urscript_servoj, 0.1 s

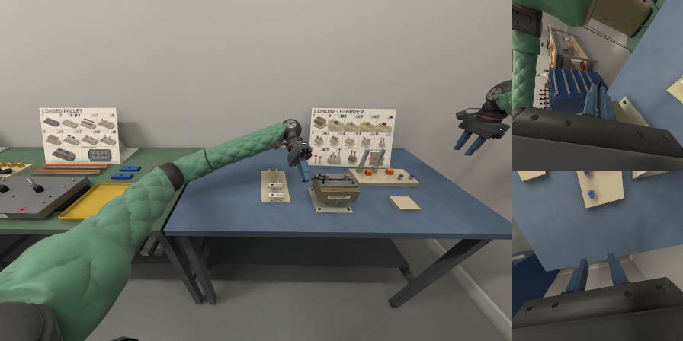R joints 97 53 -90 57 -90 97 82, 930 -658 186, 0 0 -100, 98 21 0, 36. L joints 70 26 -66 95 134 -99 -165, 645 -47 153, -78 -38 -49, 42 26 -87, 4. Torso joints 597. Base. Camera 150 16 522, 79 19 -58, 23 -97 -1
servoj([1.6992, 0.9285, -1.5718, 1.0009, -1.5626, 1.6898, 1.4276]) # right
rq_move(172) # right
servoj([1.2246, 0.4559, -1.1573, 1.6617, 2.3407, -1.7224, -2.8732]) # left
rq_move(246) # left
set_torso([0.597])
set_base([0.000, 0.000, 0.0000])

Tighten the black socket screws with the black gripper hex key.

servoj([1.6989, 0.9281, -1.5718, 0.9997, -1.5624, 1.6897, 1.4269]) # right
servoj([1.2154, 0.4728, -1.1478, 1.6878, 2.3242, -1.6740, -2.8484]) # left
rq_move(255) # left
set_base([0.000, 0.000, 0.0001])
